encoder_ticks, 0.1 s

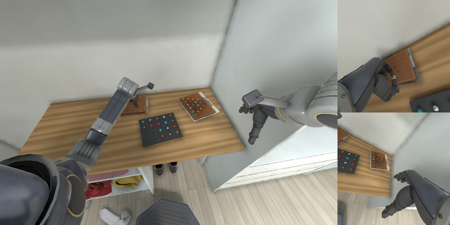R joints 58 94 -56 127 80 -100 64, 390 -181 297, 0 0 -100, 100 2 0, 96, tips 15 -12 123, 21 106 124, 4 106 125, -13 107 122, -28 104 102. L joints 39 47 -51 83 11 -87 46, 595 311 86, -1 0 -100, -83 -55 1, 2, tips 18 -34 106, 18 -57 108, 7 -45 63, -10 -42 56, -22 -42 51. Torso joints 561. Base. Camera 110 15 619, 65 13 -75, 19 -98 0
2706,3120,1416,3497,2954,905,2780,96,15,-12,123,21,106,124,4,106,125,-13,107,122,-28,104,102,2493,2586,1464,2991,2169,1058,2574,2,18,-34,106,18,-57,108,7,-45,63,-10,-42,56,-22,-42,51,561,0,0,2048

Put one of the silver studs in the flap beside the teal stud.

2706,3120,1416,3497,2954,905,2780,96,15,-12,123,21,106,124,4,106,125,-13,107,122,-28,104,102,2449,2639,1501,2864,2147,1084,2632,0,19,-42,102,20,-49,103,7,-45,63,-10,-43,56,-21,-42,51,561,0,0,2048
